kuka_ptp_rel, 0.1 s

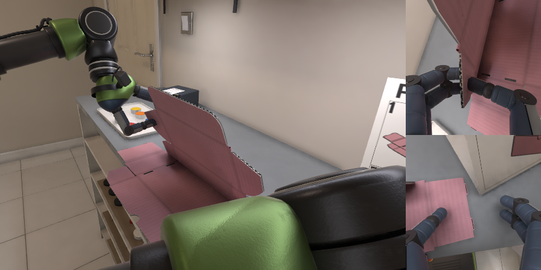R joints 18 -11 103 43 -78 59, 493 -270 23, 50 -10 -86, -7 -100 7, 79, tips 0 -49 145, 12 47 147, -12 47 146. L joints 1 -5 110 31 -108 -2, 493 108 103, 57 -48 -67, -81 -20 -55, 0, tips 0 -1 124, 12 -16 129, -12 -12 130. Torso joints 747. Base. Camera 277 -332 313, 56 71 -42, 80 -60 5

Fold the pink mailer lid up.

R: GRIP(78.6)
L: PTP_REL {A1 -0.95, A2 -0.53, A3 0.72, A4 -2.78, A5 0.73, A6 -2.44}
